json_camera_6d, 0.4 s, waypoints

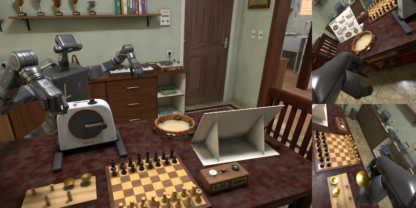R -366 38 804, 2 92 38, 88 17 -45, 24, tips 16 20 107, 16 73 107, 6 44 69, -10 41 62, -21 40 56. L -160 -203 1635, 2 92 38, -59 -30 75, 52, tips 15 -14 124, 21 -80 126, 4 -80 125, -13 -81 122, -28 -83 109. Base. Camera 1450, -2 -92 -38
{"right": {"position": [-0.366, 0.038, 0.804], "rotation": [0.484, -0.341, 0.806, 0.875, 0.170, -0.453], "gripper": 0.024, "thumb": [0.016, 0.020, 0.107], "index": [0.016, 0.073, 0.107], "middle": [0.006, 0.044, 0.069], "ring": [-0.010, 0.041, 0.062], "little": [-0.021, 0.040, 0.056]}, "left": {"position": [-0.160, -0.203, 1.635], "rotation": [-0.810, 0.242, -0.535, -0.586, -0.298, 0.753], "gripper": 0.052, "thumb": [0.015, -0.014, 0.124], "index": [0.021, -0.080, 0.126], "middle": [0.004, -0.080, 0.125], "ring": [-0.013, -0.081, 0.122], "little": [-0.028, -0.083, 0.109]}, "base": [0.000, 0.000, 0.000]}

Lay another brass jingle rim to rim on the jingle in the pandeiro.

{"right": {"position": [-0.367, 0.039, 0.803], "rotation": [0.484, -0.339, 0.807, 0.875, 0.171, -0.453], "gripper": 0.008, "thumb": [0.016, 0.023, 0.106], "index": [0.017, 0.070, 0.106], "middle": [0.006, 0.044, 0.069], "ring": [-0.010, 0.041, 0.061], "little": [-0.021, 0.040, 0.056]}, "left": {"position": [-0.161, -0.203, 1.634], "rotation": [-0.814, 0.238, -0.530, -0.581, -0.298, 0.757], "gripper": 0.052, "thumb": [0.015, -0.013, 0.124], "index": [0.021, -0.080, 0.126], "middle": [0.004, -0.080, 0.125], "ring": [-0.013, -0.081, 0.122], "little": [-0.028, -0.083, 0.109]}, "base": [0.021, 0.075, -0.062]}
